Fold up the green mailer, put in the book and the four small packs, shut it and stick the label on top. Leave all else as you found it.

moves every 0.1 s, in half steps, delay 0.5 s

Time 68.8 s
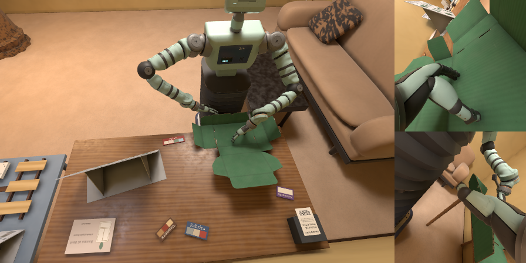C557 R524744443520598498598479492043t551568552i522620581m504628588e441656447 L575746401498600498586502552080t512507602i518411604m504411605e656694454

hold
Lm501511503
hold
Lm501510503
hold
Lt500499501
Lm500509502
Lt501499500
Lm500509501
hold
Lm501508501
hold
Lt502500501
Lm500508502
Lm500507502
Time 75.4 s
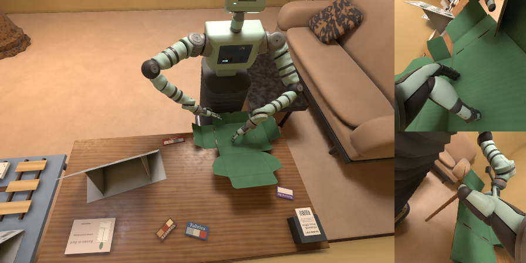C557 R525740429515599499598485491045t551568552i523621580m503630585e445650442 L575746401499600499586502551080t514506603i518411604m504410605e655694454

R437532559498520494500 Lm500502501
R446534573498522492500
R461530564498518492500
R482516535498510496500
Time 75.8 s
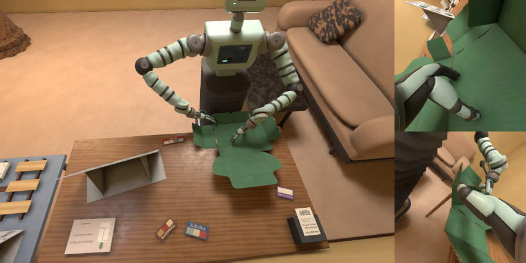C557 R509740423515599499598485489044t551568552i524620582m503629585e435655458 L575746401498600498586502552080t514506604i518411604m503411606e656694454

Lt500500499
R502504500
Lm501502501
Lt500499500
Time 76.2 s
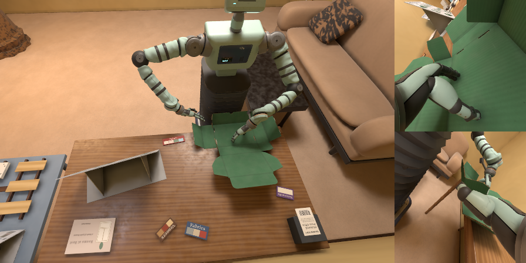C557 R498745435520598496595480477044t551568552i523620582m503629585e428657475 L575746401499600498586502552080t513506604i518411604m503411606e656694454

hold
Lm500502501
hold
hold
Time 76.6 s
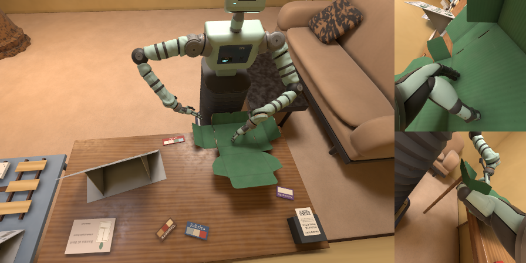C557 R497746438520598494594479474044t551568552i523620582m503629585e428658477 L575746401498600498586502552080t514506603i518411604m503410605e656694454

hold
hold
hold
hold
hold
hold
hold
Lt499499500
hold
Lm501502501
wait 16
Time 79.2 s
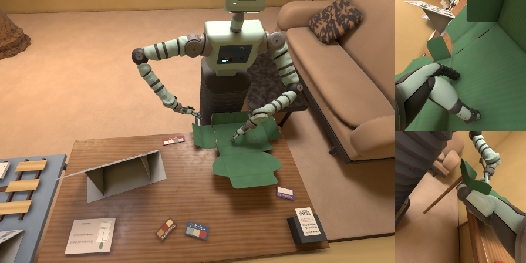C557 R497746438520598494594479474044t551568552i523620582m503629585e428658477 L575746401499600498586502552080t514506603i518411604m504410605e656694454

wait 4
Lm500502502
hold
hold
hold
Re498498508
Re497514524
Re494520536
Re496526540
R502502500e500536546
Re503546554 Lm501502501
